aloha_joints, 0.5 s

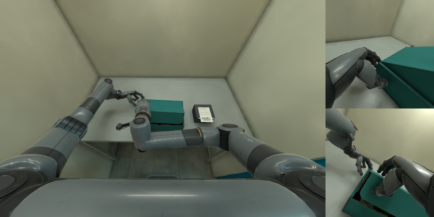R joints 42 18 -82 108 -18 -92 98, 468 117 172, 39 12 -91, 92 -5 39, 49, tips 17 14 124, 27 79 124, 6 79 124, -13 40 67. L joints 40 32 -26 47 109 -71 -28, 611 164 71, -42 -67 -61, -84 55 -4, 51, tips 17 -13 124, 27 -82 125, 6 -80 124, -13 -40 67. Torso joints 753. Base. Head 0 54. Camera 123 0 678, 58 0 -81, 0 -100 0
[0.698, 0.562, -0.455, 0.821, 1.904, -1.241, -0.496, 0.53, 0.017, -0.013, 0.124, 0.027, -0.082, 0.125, 0.006, -0.080, 0.124, -0.013, -0.040, 0.067, 0.727, 0.315, -1.429, 1.886, -0.313, -1.598, 1.714, 0.51, 0.017, 0.014, 0.124, 0.027, 0.079, 0.124, 0.006, 0.079, 0.124, -0.013, 0.040, 0.067, 0.753, 0.000, 0.000, 0.000, 0.001, 0.949]

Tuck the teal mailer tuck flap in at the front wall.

[0.699, 0.561, -0.454, 0.815, 1.905, -1.248, -0.502, 0.38, 0.017, -0.014, 0.123, 0.026, -0.072, 0.124, 0.006, -0.080, 0.124, -0.013, -0.041, 0.067, 0.719, 0.301, -1.372, 1.857, -0.216, -1.578, 1.682, 0.34, 0.017, 0.021, 0.124, 0.026, 0.079, 0.124, 0.006, 0.079, 0.124, -0.013, 0.040, 0.067, 0.753, 0.000, 0.000, 0.000, 0.001, 0.948]
